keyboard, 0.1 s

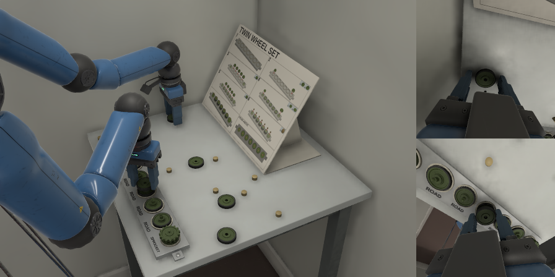R -194 747 844, 0 100 0, 96 0 -26, 45. L -144 782 1207, 0 100 0, 41 0 -91, 60. Base. Camera 1596, -2 59 81, 100 4 0

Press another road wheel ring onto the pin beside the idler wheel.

R> r1 x10 L> x40
